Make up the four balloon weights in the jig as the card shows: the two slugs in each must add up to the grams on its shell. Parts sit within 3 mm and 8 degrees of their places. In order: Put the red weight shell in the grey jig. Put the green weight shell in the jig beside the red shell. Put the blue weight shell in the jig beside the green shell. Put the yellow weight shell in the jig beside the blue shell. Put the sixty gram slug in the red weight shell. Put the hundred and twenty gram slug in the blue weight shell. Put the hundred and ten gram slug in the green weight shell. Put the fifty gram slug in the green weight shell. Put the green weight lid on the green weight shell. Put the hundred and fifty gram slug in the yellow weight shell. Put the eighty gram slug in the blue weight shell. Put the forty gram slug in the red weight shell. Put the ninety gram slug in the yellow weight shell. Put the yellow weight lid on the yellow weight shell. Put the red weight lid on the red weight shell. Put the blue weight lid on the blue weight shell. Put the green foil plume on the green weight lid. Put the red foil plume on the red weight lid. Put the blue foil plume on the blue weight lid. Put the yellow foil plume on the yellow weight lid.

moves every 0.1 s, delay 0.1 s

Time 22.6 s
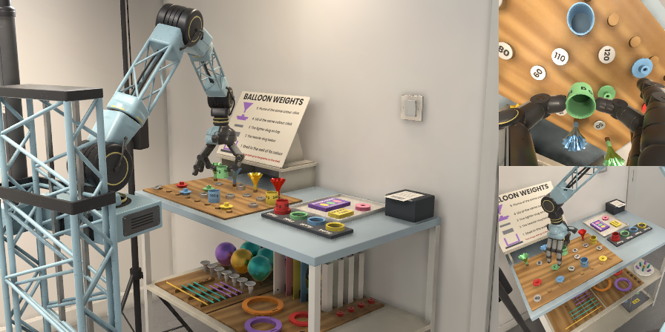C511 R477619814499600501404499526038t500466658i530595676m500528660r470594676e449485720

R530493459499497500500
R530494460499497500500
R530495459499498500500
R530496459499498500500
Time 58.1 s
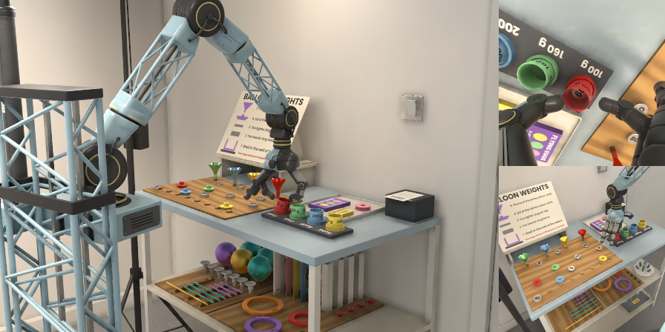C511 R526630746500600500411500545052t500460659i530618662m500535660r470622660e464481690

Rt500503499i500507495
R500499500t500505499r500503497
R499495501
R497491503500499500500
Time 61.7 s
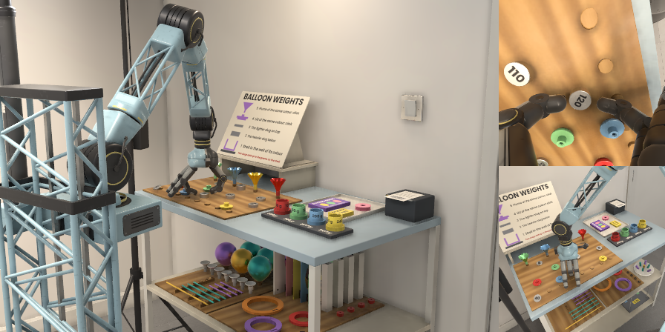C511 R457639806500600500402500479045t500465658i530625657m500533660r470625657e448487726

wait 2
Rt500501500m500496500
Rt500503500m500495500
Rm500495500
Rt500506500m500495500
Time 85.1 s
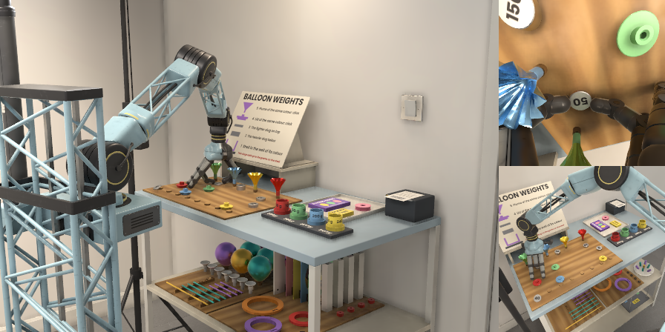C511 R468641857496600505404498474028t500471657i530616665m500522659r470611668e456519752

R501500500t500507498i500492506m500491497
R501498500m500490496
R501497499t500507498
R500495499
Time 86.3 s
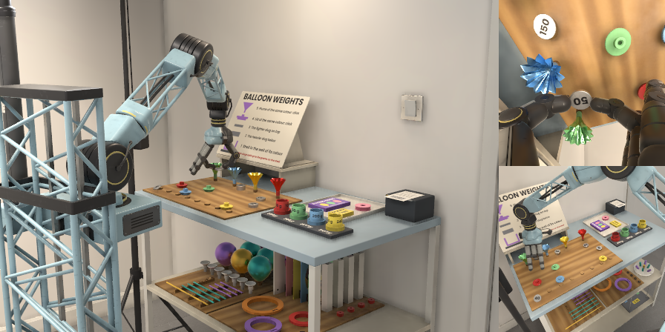C511 R470622853499600505403500475027t500472658i530608670m500523659r470603673e453508745

R518479468499503500500
R521482462499503500500
R524484457499504500500
R525488455499504500500
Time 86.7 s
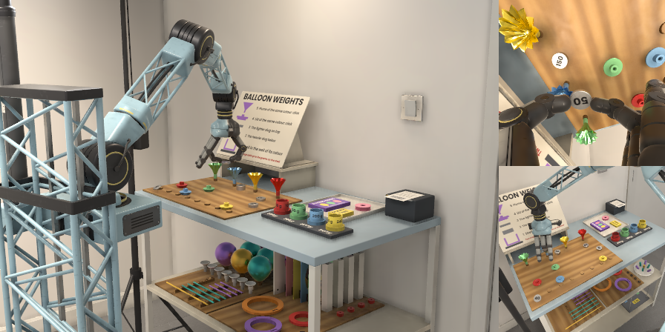C511 R479614837499600505402500480027t500472658i530608670m500523659r470603673e455497732

R526491454499504501500
R526493455499505501500
R526495455499505500500
R525497455498504500500
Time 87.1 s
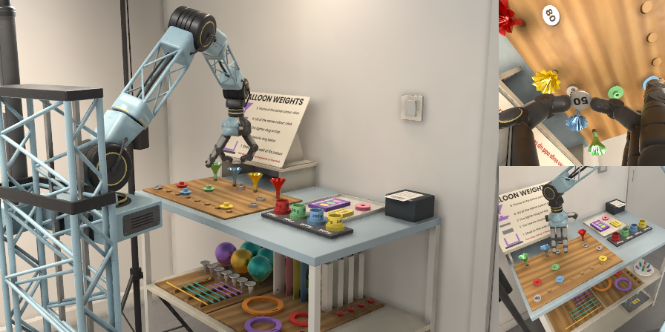C511 R490611817499600504401500487027t500472658i530608670m500523659r470603673e457488718

R525499455498504500500
R526501455499504500500
R525502455499504500500
R525503455499505500500
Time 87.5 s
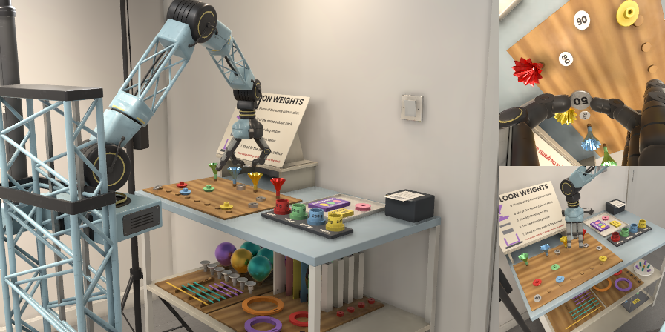C511 R501612797500600503400500493027t500472658i530608670m500522659r470603673e458482706

R525505455499505500500
R526506454499504500500
R526506454499504500500
R525508455499504500500
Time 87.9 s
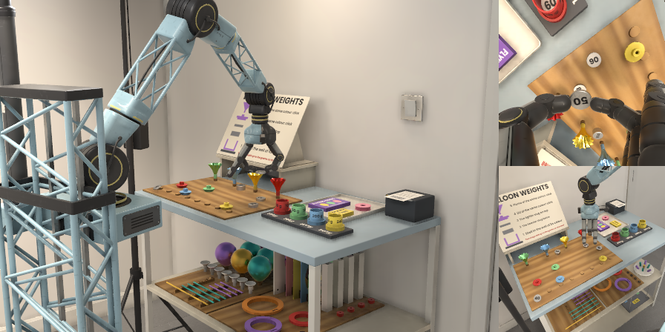C511 R512614777500600502400500500027t500472658i530608670m500522659r470603673e459479696

R525508456499504500500
R525508455499505500500
R525508454499505500500
R526508455499504500500
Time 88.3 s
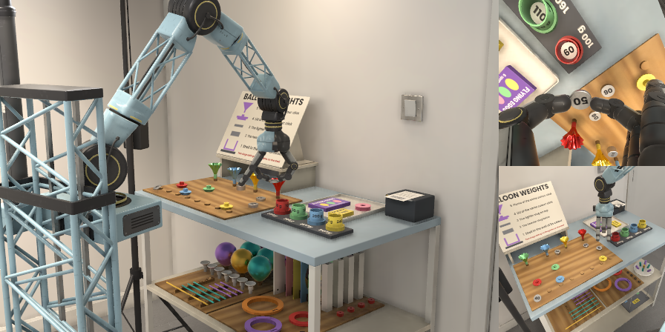C511 R523618758500600502400500507027t500472658i530608670m500522659r470603673e462478688

R526508455499504500500
R524508456499504499500e504500487
R522506459499504499500
R519505466499504500500
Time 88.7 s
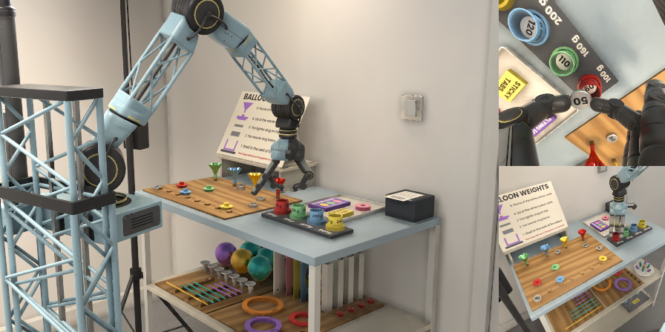C511 R534621737500600500401500513027t500472658i530608670m500522659r470603673e464478681

R516506472499503500500
R511505482
R505502490
R502501495
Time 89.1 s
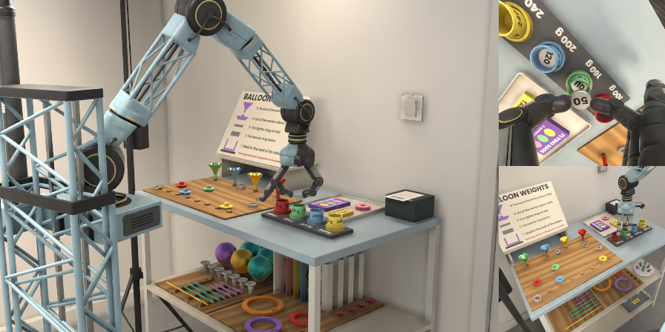C511 R538623730500600500401500515027t500472658i530608670m500522659r470603673e466479678

R501500498
R500500500500501500500
hold
hold
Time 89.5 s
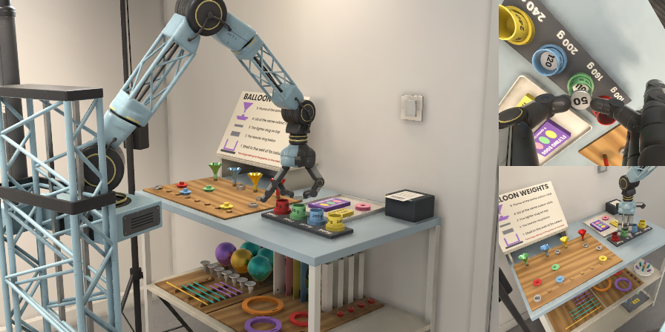C511 R538623729500600500401500516027t500472658i530608670m500522659r470603673e466479678

R501505501
R501510501
R501512501
R500511501
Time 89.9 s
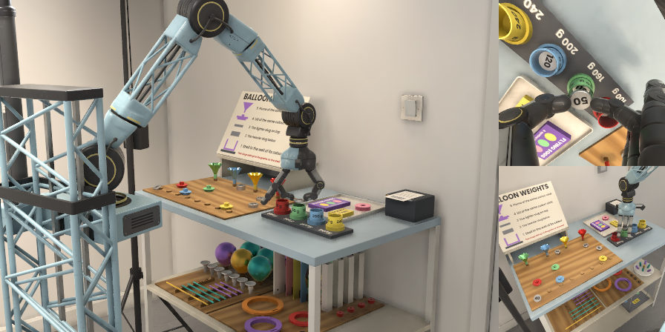C511 R539628730500600500401500516027t500472658i530608670m500522659r470603673e469481678

R500508501
R500505500
R500502500
hold
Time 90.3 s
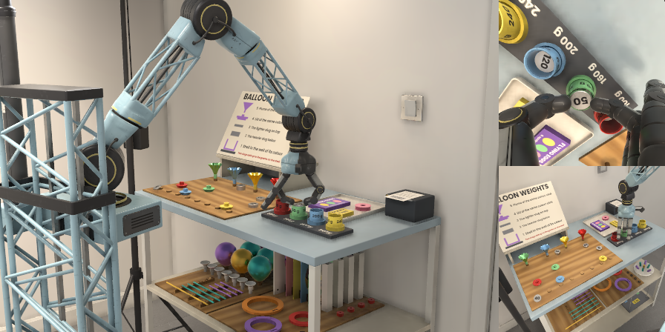C511 R539629730500600500401500516027t500472658i530608670m500523659r470603673e470482679

hold
Rt500503499m500494498r500502499
Rt500500501m500499500r500501500
Rt500499500m500501500
hold
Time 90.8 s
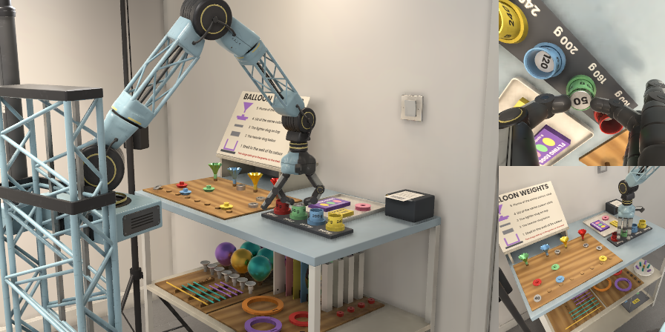C511 R539629730500600500401500516028t500472658i530608670m500523660r470604673e470482679

Rt500498500m500502500r500499501
Rt500497500i500501499m500503500r500500501
Rt500493501i500503498m500506500r500503498
Rt500490500i500507495m500508500r500511492
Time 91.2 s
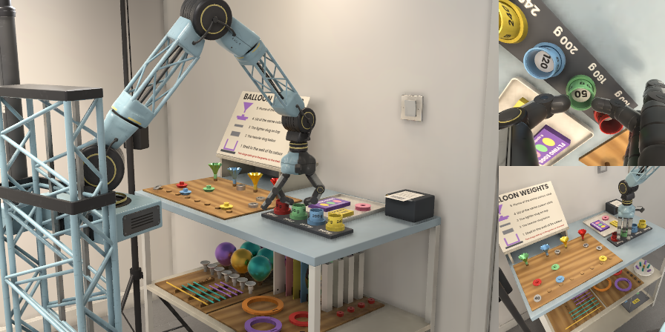C511 R539629730500600500401500516033t500470658i530607671m500526660r470603673e470482679

Rt500490500i500514489m500507500r500517488
Rt500494500i500511491r500515488
R499498500t500501500i500506495r500511491
R499493501500501500500i500505496
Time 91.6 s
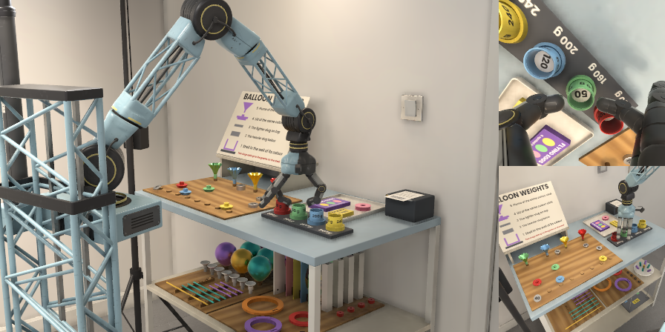C511 R538629730500600500401500516047t500462658i530615665m500533660r470622660e470482679

R495490506500502500500r500504497
R489490513500504500500r500502498
R482492522500506500500i500505496
R475494531500509500500i500505496
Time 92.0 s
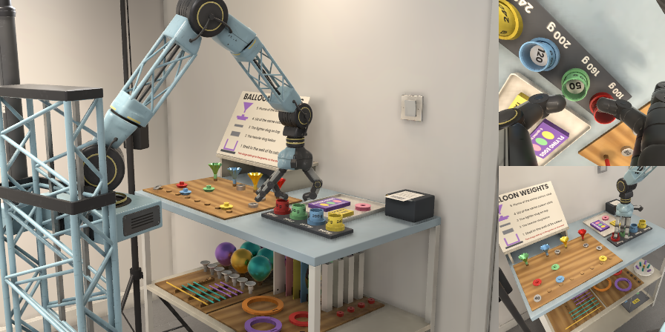C511 R534625735500600500402500522045t500464658i530618663m500533660r470622659e466480682

R471496537500510500500i500505496
R469496539500511500500i500504496r500503497
R468497540500511501500i500503497r500503497
R468498540500511501500r500503497
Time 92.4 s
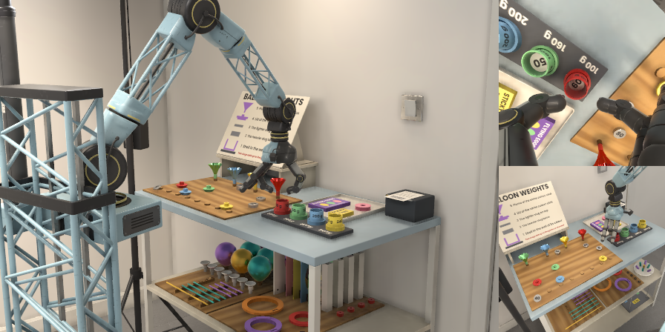C511 R521624752500600500407500538045t500464658i530623658m500533660r470619662e460478691

R468499540500511500500r500503497
R468500540500511500500r500506494
R468500540501511500500
R468501540501511500500r500507494
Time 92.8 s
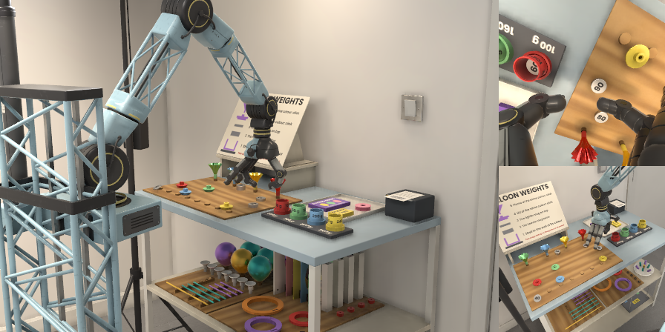C511 R507624770500600500415500553045t500464658i530624657m500533660r470618662e454478701

R468501540500511500500
R468502540500511501500r500503497
R468503540501511501500r500503497
R469503540501511500500
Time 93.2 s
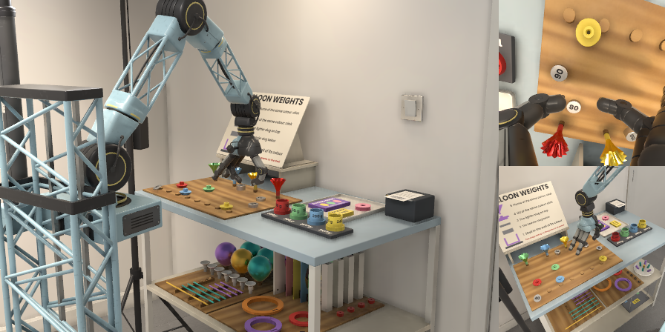C511 R493624788500600500426500567045t500464658i530624657m500533660r470621661e449480712

R468503540500511500500r500505496
R468503540500511500500
R468503539500511500500
R468503540501510500500r500501499
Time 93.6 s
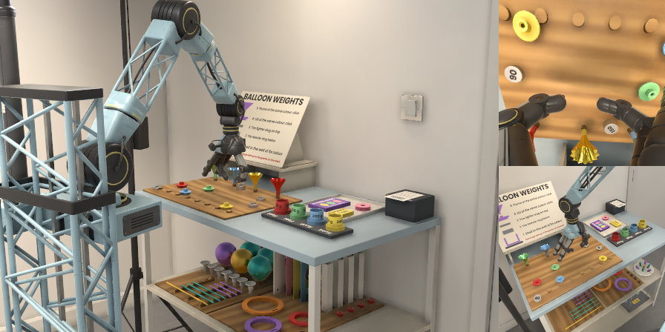C511 R480626805500600500439500579045t500464658i530624657m500533660r470625657e443484723

R468503540501510500500
R468503539501511500500
R470503537500511500500
R474502533500509500500
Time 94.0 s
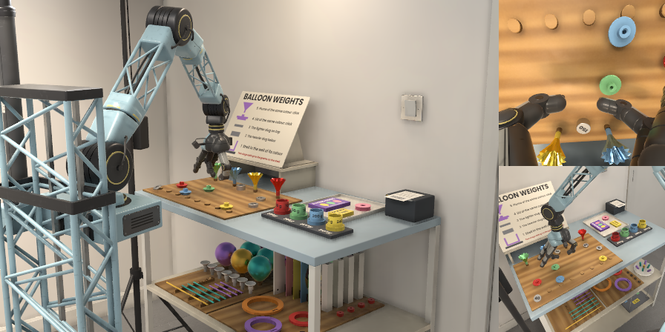C511 R466627822500600500453500588045t500464658i530624657m500533660r470625657e437489735

R480502526501507500500
R486501517501504500500
R493501509501502500500
hold
